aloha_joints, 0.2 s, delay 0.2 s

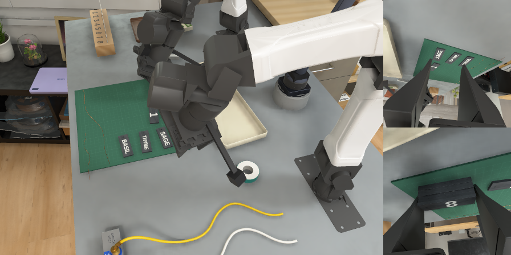R joints 33 6 123 25 107 32, 366 -135 17, 50 -2 -87, 5 100 0, 75. L joints 13 -1 106 59 66 -62, 361 196 118, 15 -45 -88, 98 21 6, 44. Camera 476 586 640, -20 -64 -74, -96 28 1
[0.229, -0.009, 1.844, 1.033, 1.158, -1.082, 0.59, 0.573, 0.112, 2.154, 0.436, 1.867, 0.563, 1.00]

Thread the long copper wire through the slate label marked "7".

[0.229, -0.009, 1.844, 1.033, 1.158, -1.082, 0.59, 0.573, 0.118, 2.161, 0.425, 1.866, 0.562, 1.00]
